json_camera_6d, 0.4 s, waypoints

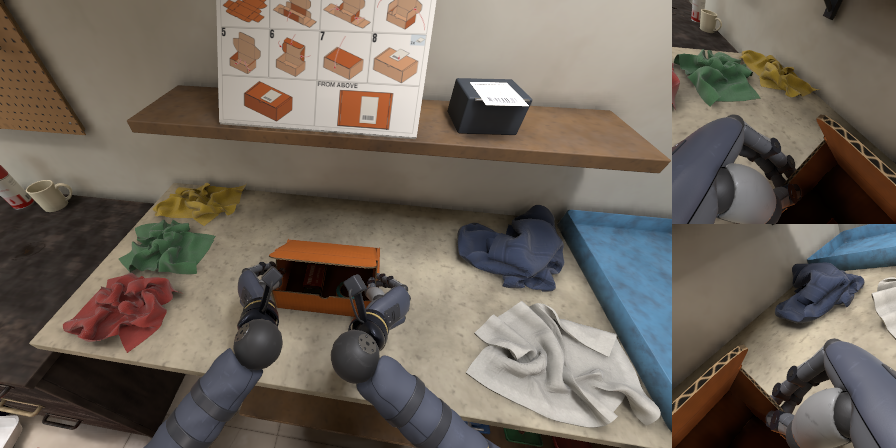R 90 126 637, -20 -21 96, 97 -17 16, 0, tips 16 37 124, 23 51 126, 7 50 124, -11 43 56, -22 42 51. L -131 107 658, 39 -15 91, 88 34 -33, 0, tips 17 -40 124, 23 -54 125, 6 -52 125, -10 -43 56, -22 -42 51. Base. Head 8 45. Camera 1464, 0 -71 -70
{"right": {"position": [0.090, 0.126, 0.637], "rotation": [-0.129, -0.964, -0.234, 0.972, -0.169, 0.161], "gripper": 0.000, "thumb": [0.016, 0.037, 0.124], "index": [0.023, 0.051, 0.126], "middle": [0.007, 0.050, 0.124], "ring": [-0.011, 0.043, 0.056], "little": [-0.022, 0.042, 0.051]}, "left": {"position": [-0.131, 0.107, 0.658], "rotation": [0.261, -0.928, -0.266, 0.881, 0.341, -0.327], "gripper": 0.000, "thumb": [0.017, -0.040, 0.124], "index": [0.023, -0.054, 0.125], "middle": [0.006, -0.052, 0.125], "ring": [-0.010, -0.043, 0.056], "little": [-0.022, -0.042, 0.051]}, "base": [0.000, 0.000, 0.000], "head": [0.141, 0.784]}

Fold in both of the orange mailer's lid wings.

{"right": {"position": [0.088, 0.130, 0.643], "rotation": [-0.137, -0.966, -0.218, 0.968, -0.177, 0.179], "gripper": 0.005, "thumb": [0.017, 0.033, 0.124], "index": [0.024, 0.056, 0.125], "middle": [0.007, 0.054, 0.124], "ring": [-0.011, 0.043, 0.056], "little": [-0.022, 0.042, 0.051]}, "left": {"position": [-0.128, 0.112, 0.663], "rotation": [0.270, -0.929, -0.252, 0.872, 0.347, -0.346], "gripper": 0.005, "thumb": [0.017, -0.035, 0.124], "index": [0.024, -0.058, 0.125], "middle": [0.006, -0.056, 0.125], "ring": [-0.011, -0.043, 0.055], "little": [-0.021, -0.041, 0.051]}, "base": [0.000, 0.000, 0.000], "head": [0.141, 0.784]}
